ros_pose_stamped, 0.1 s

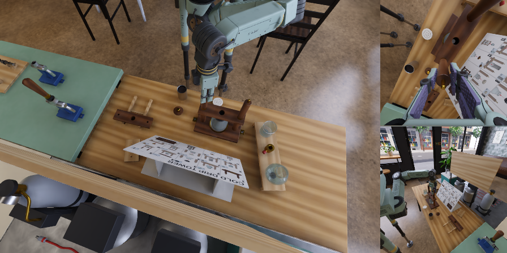R 598 127 256, 1 0 -100, 84 54 1, 28. Base. Camera 968 213 843, -36 -15 -92, -32 95 -3
pose: {position: {x: 0.5978, y: 0.1267, z: 0.2560}, orientation: {x: 0.481, y: 0.877, z: 0.002, w: 0.003}}
gripper: {position: 0.0280}
base: {forward: 0.0000, left: 0.0000, turn_left: 0.000}

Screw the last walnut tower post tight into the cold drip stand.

pose: {position: {x: 0.5979, y: 0.1265, z: 0.2558}, orientation: {x: 0.482, y: 0.876, z: 0.001, w: 0.003}}
gripper: {position: 0.0132}
base: {forward: -0.0001, left: 0.0000, turn_left: 0.000}
